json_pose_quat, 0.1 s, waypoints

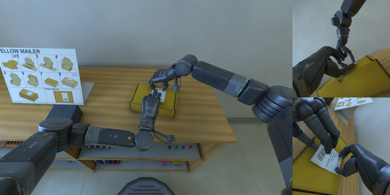R 573 -71 90, 24 -6 -97, 31 95 1, 37, tips 15 21 125, 24 73 125, 6 73 125, -10 40 66, -21 39 60. L 484 -53 106, 86 -19 -47, -46 10 -88, 24, tips 15 -27 125, 24 -66 125, 6 -66 125, -10 -40 66, -21 -39 59. Base. Head 0 47. Camera 87 -1 571, 66 0 -75, 0 -100 0
{"right": {"position": [0.573, -0.071, 0.090], "rotation": [0.122, 0.154, 0.980, -0.013], "gripper": 0.037, "thumb": [0.015, 0.021, 0.125], "index": [0.024, 0.073, 0.125], "middle": [0.006, 0.073, 0.125], "ring": [-0.010, 0.040, 0.066], "little": [-0.021, 0.039, 0.060]}, "left": {"position": [0.484, -0.053, 0.106], "rotation": [0.321, -0.536, 0.669, -0.403], "gripper": 0.024, "thumb": [0.015, -0.027, 0.125], "index": [0.024, -0.066, 0.125], "middle": [0.006, -0.066, 0.125], "ring": [-0.010, -0.040, 0.066], "little": [-0.021, -0.039, 0.059]}, "base": [0.000, 0.000, 0.000], "head": [0.000, 0.820]}

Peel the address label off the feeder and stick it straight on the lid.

{"right": {"position": [0.573, -0.071, 0.086], "rotation": [0.119, 0.158, 0.980, -0.017], "gripper": 0.041, "index": [0.024, 0.080, 0.126], "little": [-0.022, 0.039, 0.058]}, "left": {"position": [0.483, -0.053, 0.106], "gripper": 0.023, "thumb": [0.016, -0.028, 0.125], "middle": [0.007, -0.067, 0.125]}, "head": [0.004, 0.812]}
